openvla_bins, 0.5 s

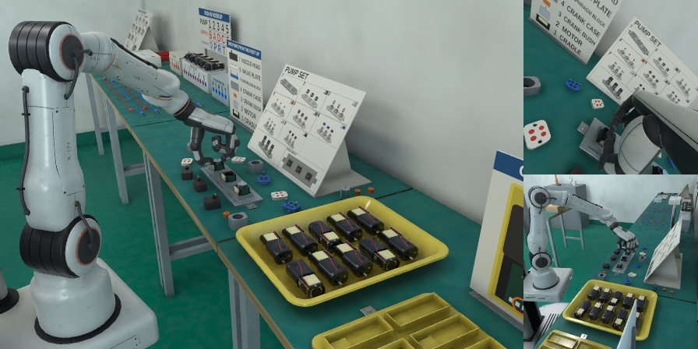R -127 -32 1396, 10 91 40, 89 -26 37, 12, tips 25 43 154, 25 88 157, 9 64 90, -14 60 80, -31 59 73. Base. Camera 585, -2 -91 -42

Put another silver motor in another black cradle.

128 128 128 128 128 128 28 128 128 128 128 130 128 128 127 133 128 127 131 128 127 131 128 128 128
